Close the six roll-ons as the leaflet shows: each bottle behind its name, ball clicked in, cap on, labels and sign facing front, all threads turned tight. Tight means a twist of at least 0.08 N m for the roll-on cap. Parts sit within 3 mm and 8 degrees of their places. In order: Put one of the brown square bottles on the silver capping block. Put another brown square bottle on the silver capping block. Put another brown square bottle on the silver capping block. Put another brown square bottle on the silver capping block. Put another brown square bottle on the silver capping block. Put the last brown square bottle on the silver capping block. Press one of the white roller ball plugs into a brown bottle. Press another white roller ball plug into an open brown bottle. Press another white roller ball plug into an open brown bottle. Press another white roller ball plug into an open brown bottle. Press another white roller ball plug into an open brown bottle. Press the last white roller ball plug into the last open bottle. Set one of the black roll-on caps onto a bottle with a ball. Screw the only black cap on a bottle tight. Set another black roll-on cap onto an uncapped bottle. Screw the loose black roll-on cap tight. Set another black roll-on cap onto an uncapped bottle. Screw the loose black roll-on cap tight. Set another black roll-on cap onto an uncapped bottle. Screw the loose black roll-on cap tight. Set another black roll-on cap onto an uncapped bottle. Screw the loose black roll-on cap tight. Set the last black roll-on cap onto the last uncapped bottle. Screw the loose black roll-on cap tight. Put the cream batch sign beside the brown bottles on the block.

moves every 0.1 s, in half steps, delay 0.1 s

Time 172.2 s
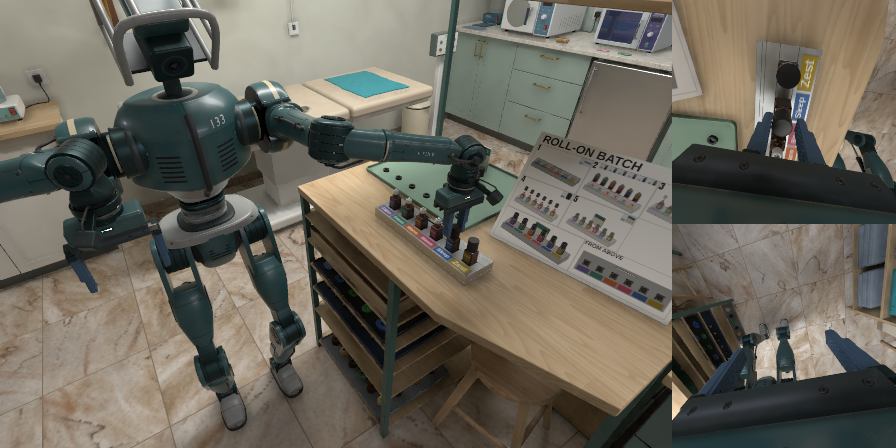C537 R404615371500600500414500448110e331572365 L567649436500600500415500447032e494580427

L500500500500382500500
L500500500500380500500
L500500500500380500500
L500500500500378500500
L500500500500380500500
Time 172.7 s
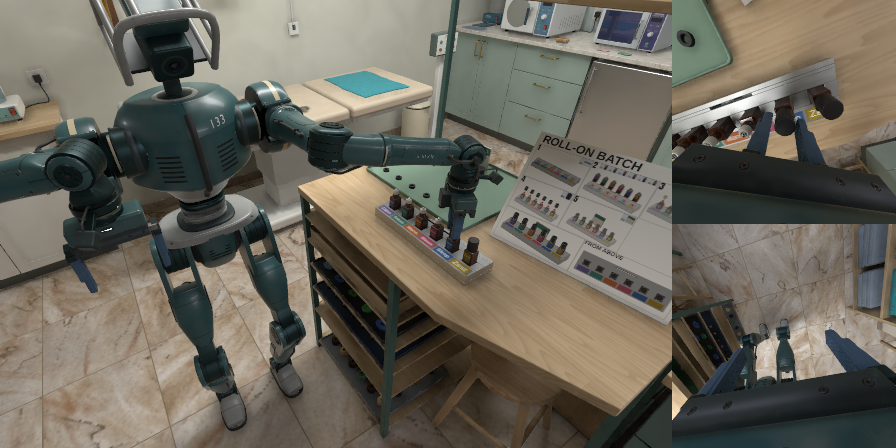C537 R404615371500600500414500448110e331572365 L567649436500600500498500400032e494583426

L500500500500380500500e504502501
L502500499500380500500
L503500501500378500500
L501500502500380500500
L500502500500380500500
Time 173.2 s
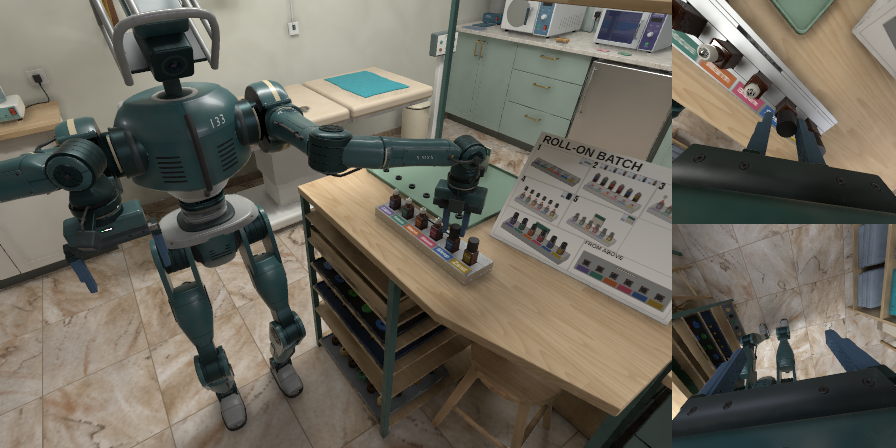C537 R404615371500600500414500448110e331572365 L567649436500600500594500465032e494584426

L499500498498378501500
L500500500498378501500
L500500500500378500500
L500500500501380502500
L500500500500380500500
